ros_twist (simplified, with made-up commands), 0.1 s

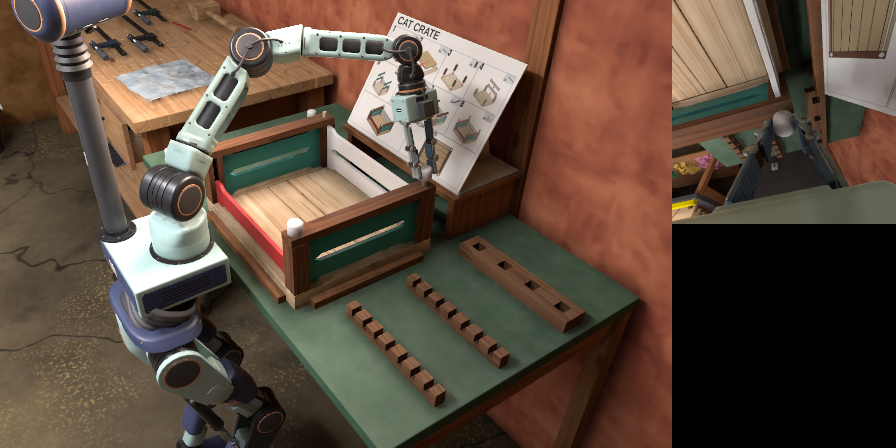R 588 -204 252, 0 -34 -94, 100 -1 1, 34. Base. Camera -309 -1140 1001, 46 67 -58, 83 -56 0

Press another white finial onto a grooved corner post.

twist: {linear: {x: -0.005, y: 0.005, z: -0.022}, angular: {x: 0.00, y: 0.00, z: 0.00}}
gripper: {position: 0.000}
cmd_vel: {linear: {x: 0.000, y: 0.000}, angular: {z: 0.00}}
